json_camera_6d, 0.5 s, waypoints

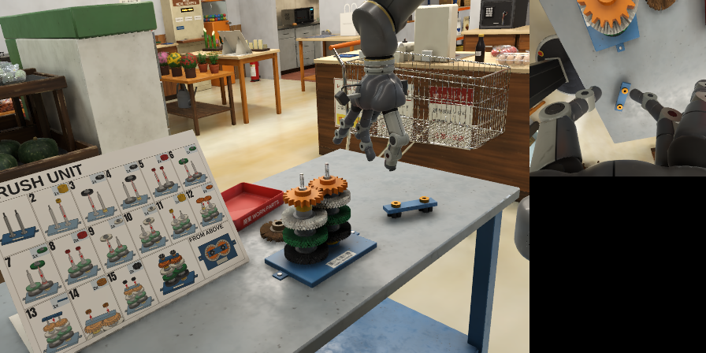R 245 -47 999, 9 93 35, -37 -30 88, 48, tips 0 -40 176, 30 124 158, 0 31 177, -30 124 157. Base. Camera 1306, -9 -93 -35
{"arm": {"position": [0.245, -0.047, 0.999], "rotation": [-0.926, 0.204, -0.319, -0.369, -0.297, 0.881], "gripper": 0.048, "thumb": [0.000, -0.040, 0.176], "index": [0.030, 0.124, 0.158], "middle": [0.000, 0.031, 0.177], "ring": [-0.030, 0.124, 0.157]}, "base": [0.000, 0.000, 0.000]}

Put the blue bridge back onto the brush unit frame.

{"arm": {"position": [0.340, 0.014, 1.083], "rotation": [-0.977, 0.144, -0.155, -0.195, -0.329, 0.924], "gripper": 0.046, "thumb": [0.000, -0.036, 0.175], "index": [0.030, 0.124, 0.157], "middle": [0.000, 0.034, 0.178], "ring": [-0.030, 0.126, 0.156]}, "base": [0.000, 0.000, 0.000]}
